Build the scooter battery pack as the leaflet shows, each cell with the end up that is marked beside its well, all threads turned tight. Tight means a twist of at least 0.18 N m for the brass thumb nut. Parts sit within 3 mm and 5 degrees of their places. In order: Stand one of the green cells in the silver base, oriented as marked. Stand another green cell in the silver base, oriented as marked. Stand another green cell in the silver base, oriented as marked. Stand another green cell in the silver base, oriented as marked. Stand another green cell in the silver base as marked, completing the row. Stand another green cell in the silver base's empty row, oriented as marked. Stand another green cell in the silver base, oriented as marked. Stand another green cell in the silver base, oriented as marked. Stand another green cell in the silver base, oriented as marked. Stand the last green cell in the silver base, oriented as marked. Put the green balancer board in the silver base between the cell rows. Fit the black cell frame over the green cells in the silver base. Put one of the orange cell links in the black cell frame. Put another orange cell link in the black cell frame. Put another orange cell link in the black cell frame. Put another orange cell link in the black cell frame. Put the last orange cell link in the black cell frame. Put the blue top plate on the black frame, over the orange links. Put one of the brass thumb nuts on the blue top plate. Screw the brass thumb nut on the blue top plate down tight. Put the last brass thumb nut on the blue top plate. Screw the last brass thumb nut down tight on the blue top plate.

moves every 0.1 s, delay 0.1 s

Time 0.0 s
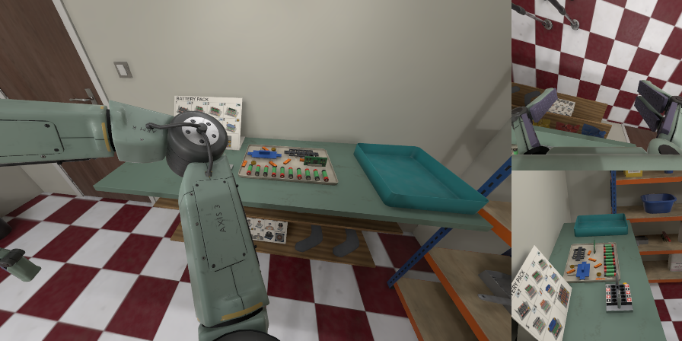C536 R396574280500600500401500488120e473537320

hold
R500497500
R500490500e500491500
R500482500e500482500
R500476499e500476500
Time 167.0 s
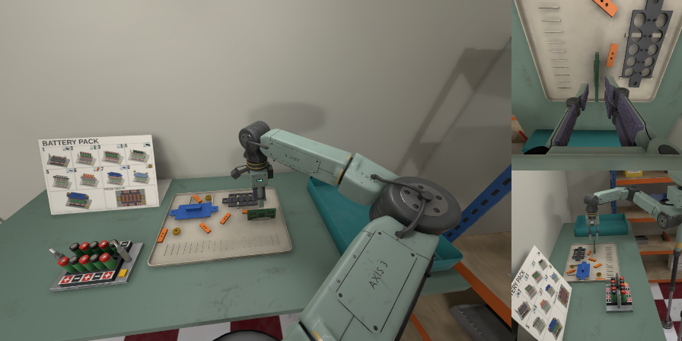C536 R504612362507600501488500599027e565558301

R499508500500500500493
R499517499
R499522499500501500500
R499522499
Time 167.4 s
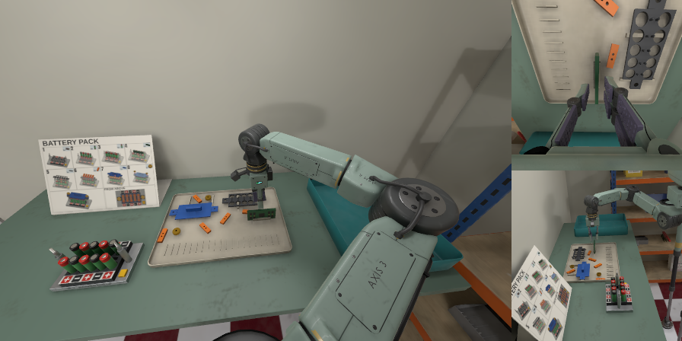C536 R503616362507600501488500599022e565560301

R499517500
R500512500
R500506500
R500502500
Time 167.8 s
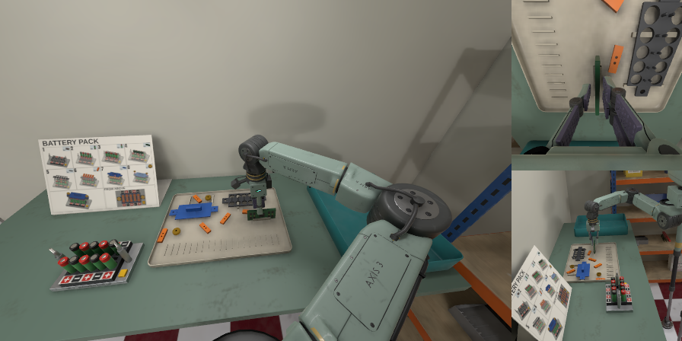C536 R503623362507600501489500599020e566563302

hold
hold
R500500500500500500480
hold
hold
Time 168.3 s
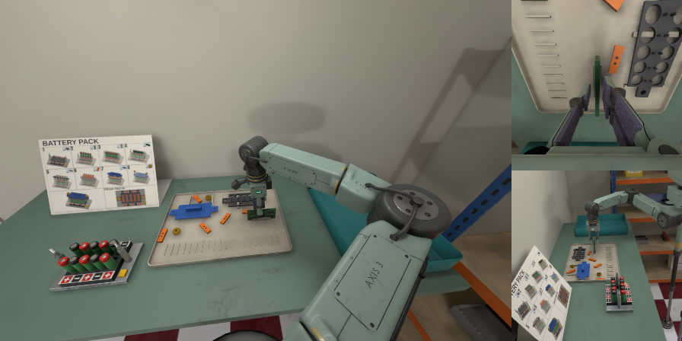C536 R503624362507600501489500599019e566563302

hold
hold
hold
hold
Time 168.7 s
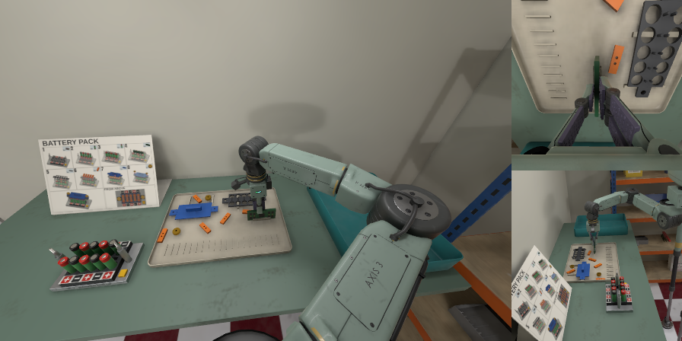C536 R503624362507600501489500599008e566563302

hold
R500496500
R500489500
R500485500
R500485500
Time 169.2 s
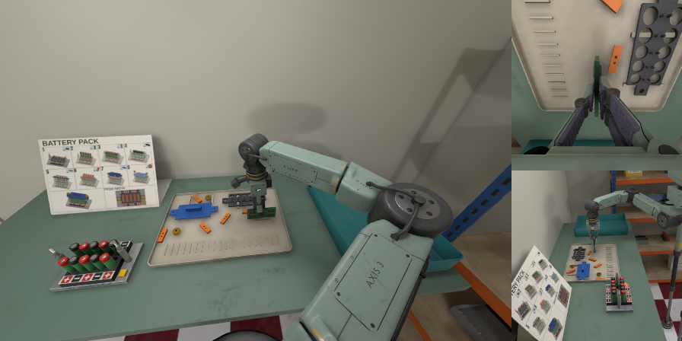C536 R503621362507600501489500599008e566562301

R500489500
R500494500
hold
hold
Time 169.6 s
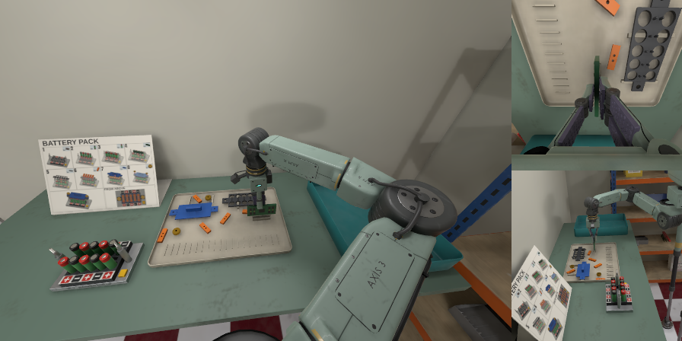C536 R503617362507600501489500599008e565560301

R489497496
R475493491500500501500
R461489486
R454487483500500501500e481494517
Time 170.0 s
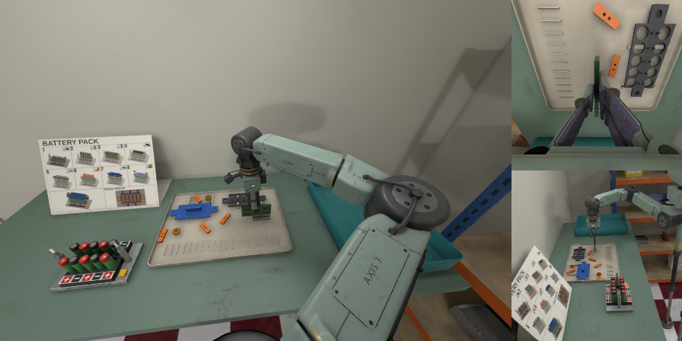C536 R496615360507600501489500599008e564559303

R450485481500500502500
R448485481
R447484481499500502500
R448485481499500502500
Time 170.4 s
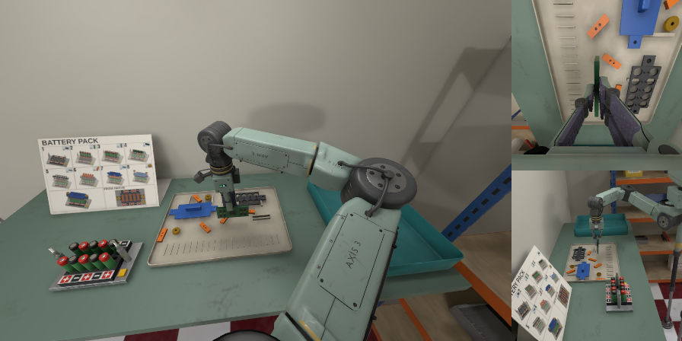C536 R475608352505600501489500599008e554555310

R449485481500500503500
R449486481
R449485482500500502500
R447485481499500502500
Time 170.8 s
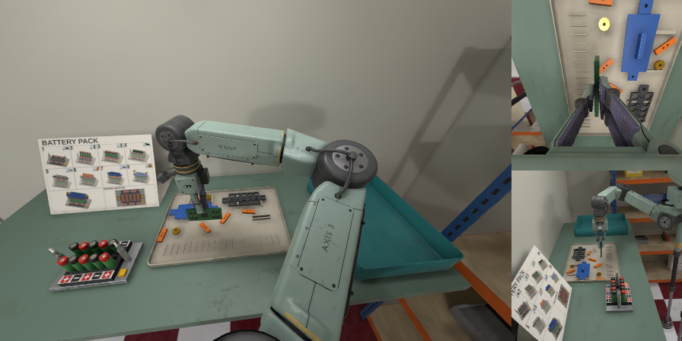C536 R453602344502600501489500599008e541550318

R448485481499500502500
R448485481500500502500e457504518
R449485481500500503500e456506516
R448486481e455500511
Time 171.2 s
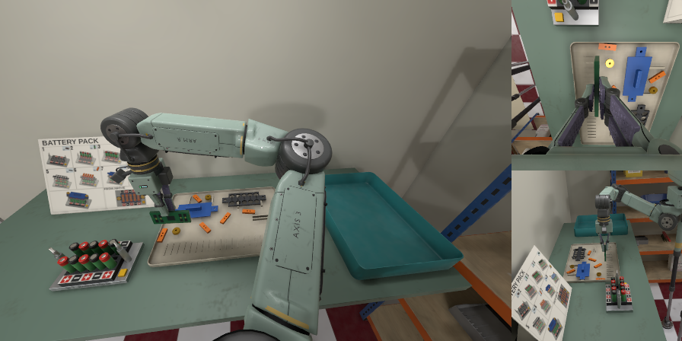C536 R431596336500600500489500599008e522547325

R448485481500500502500e453491504
R448485481
R448485481500500502500
R448486481500500503500
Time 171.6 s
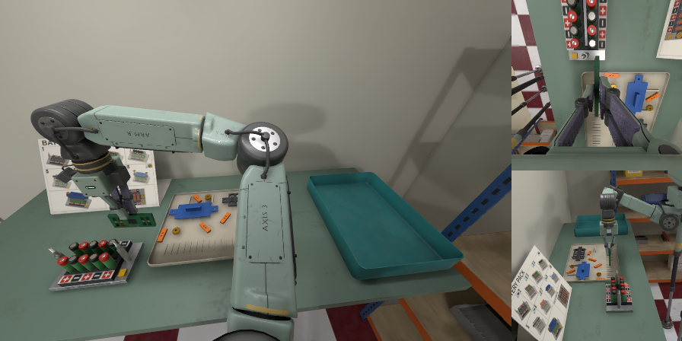C536 R409589328498600499489500599008e502545327

R449489481
R449495482501499503500e451510498
R455513484e457520501
R465533488500500502500
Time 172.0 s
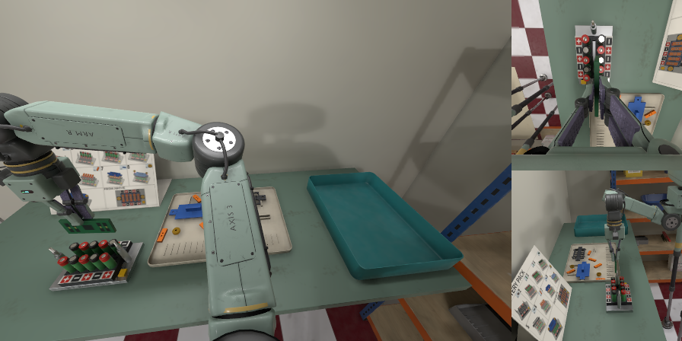C536 R388587320495600500488500599008e481544326

R480546493
R492550497
R499544500
R502531501
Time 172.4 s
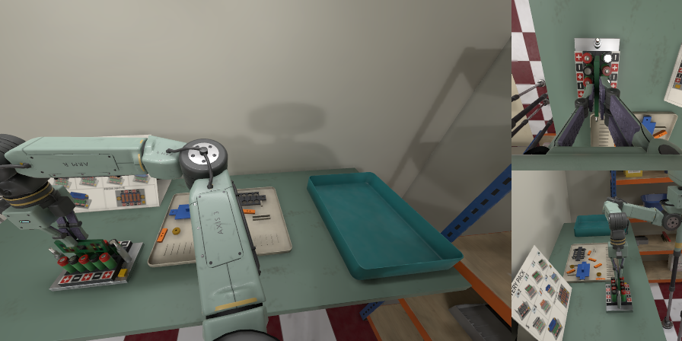C536 R380605317494600500489500599008e473554327

R502515501
hold
R500500500
hold
R500500500
R500502500
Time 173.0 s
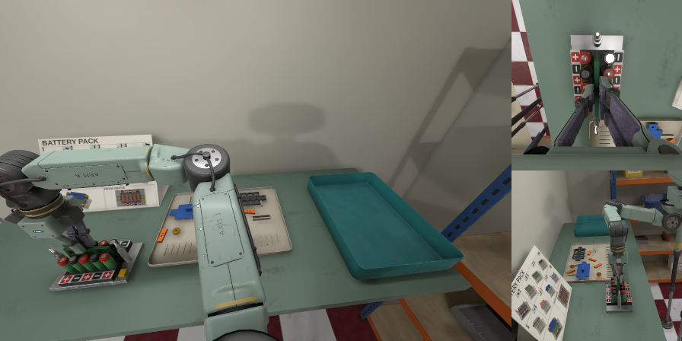C536 R380611317494600499489500599008e474557329

R500505500500501500500
R500506499
R500505499
R501503500
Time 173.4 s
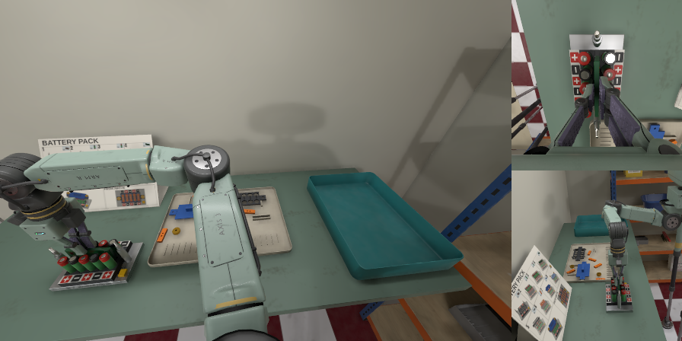C536 R380613317494600500490500599008e474558329

R502502500
R503501500
R503500500
hold
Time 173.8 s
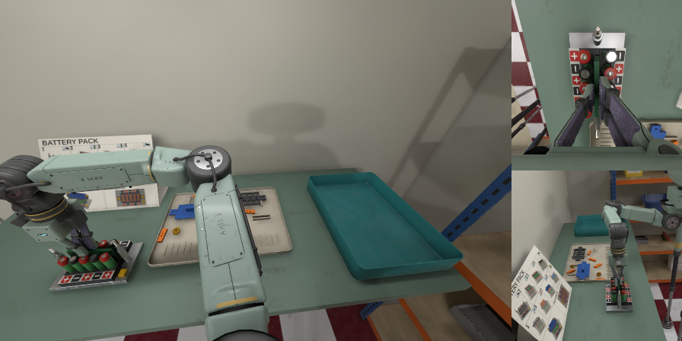C536 R381614317494600500490500599008e474559329

hold
hold
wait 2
R499500500500500497500
R497500500501500495500
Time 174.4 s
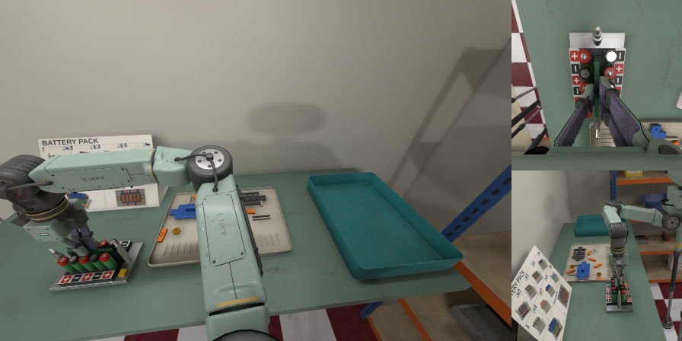C536 R381614317493600499490500599008e475559329

R497500500501500495500
R497500500501500496500
hold
hold
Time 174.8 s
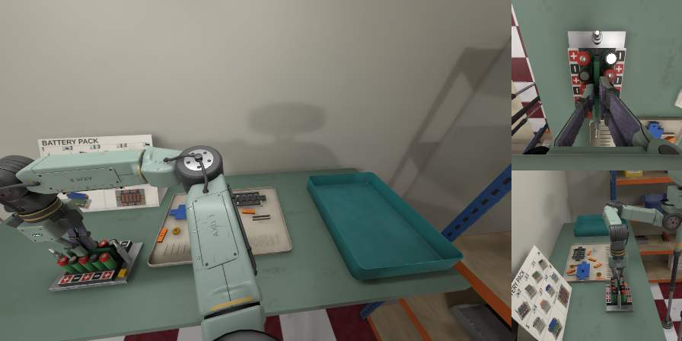C536 R380614317500600500489500599008e470558328

hold
R500500500500500500510
R500500500500500500508
hold
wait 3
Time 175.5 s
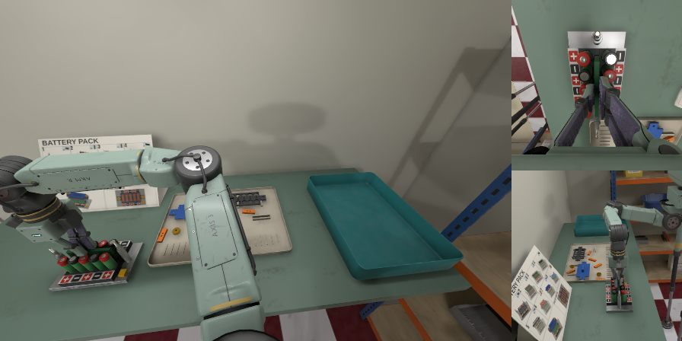C536 R380614317500600500489500599009e469558328

hold
hold
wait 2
R500497500
R500489500
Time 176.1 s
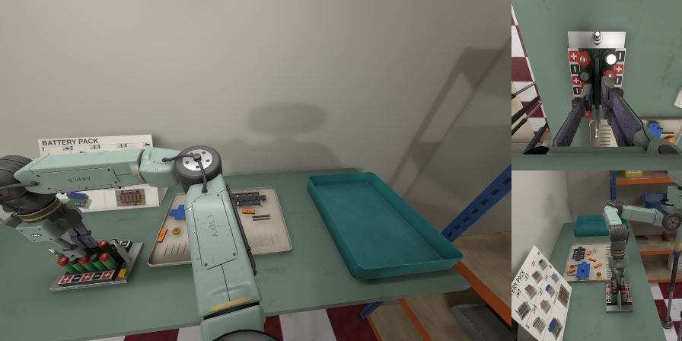C536 R380614317500600500489500599016e469558328

R500483500
R500482500
R500487500
hold
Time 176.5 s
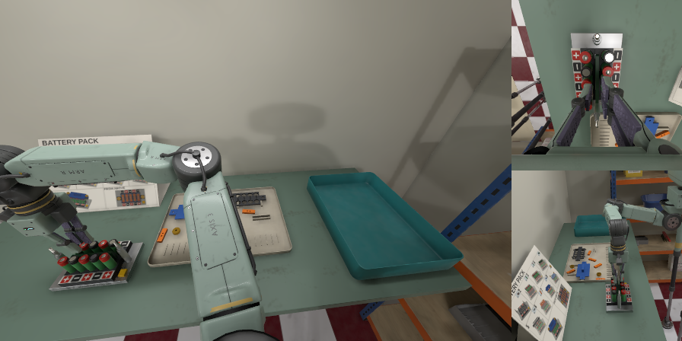C536 R380607317500600500489500599016e469555327

hold
R500500500
hold
R500493500500500500540
R500481500500500500540
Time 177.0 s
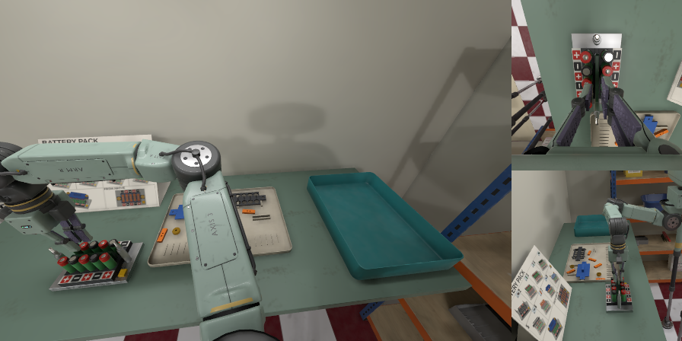C536 R380606317500600500489500599016e469554326

R509476506500500500540
R524479515500500500540
R537490524500500500540
R544500528500500500540
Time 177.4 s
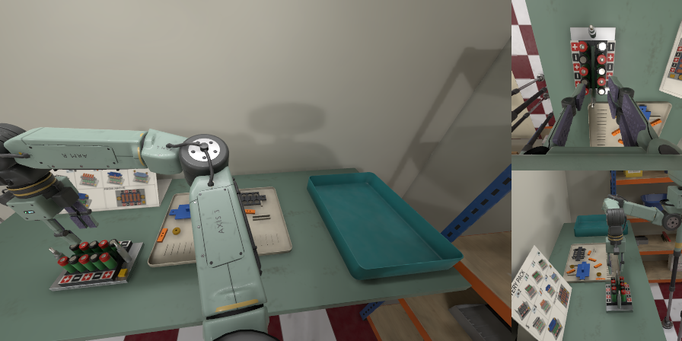C536 R386598321500600501489499599042e474551326

R546507530500500500540
R546509530500500499535
R547510531
R547510530
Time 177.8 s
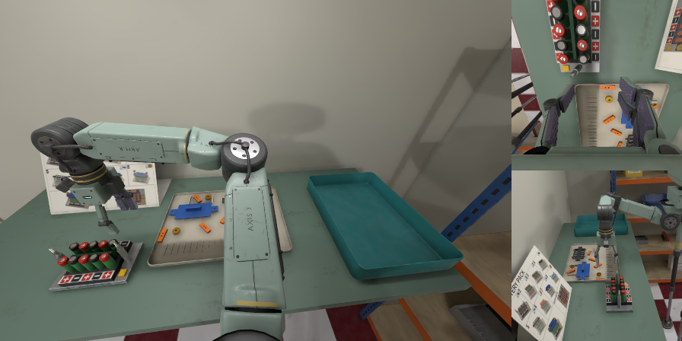C536 R406601333500600501489499599078e493552330

R547510530499500500500
R547509530
R546509530
R546509530
